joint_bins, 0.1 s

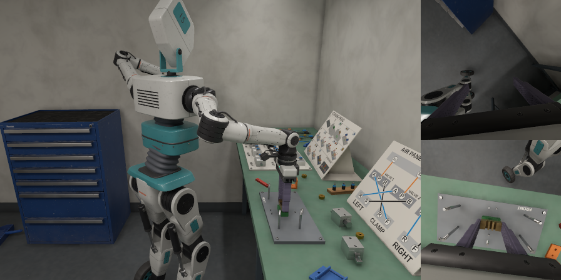R joints 97 133 -112 114 -102 77 -151, 125 -583 51, -1 0 -100, 72 70 -1, 58. L joints -10 122 4 123 -66 68 -48, 345 369 210, 0 0 -100, 98 17 0, 128. Torso joints 392. Base. Camera -747 -1087 602, 67 69 -29, 71 -70 -2

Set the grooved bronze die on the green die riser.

128 128 128 128 128 128 128 92 128 128 128 128 128 128 128 255 128 128 128 128
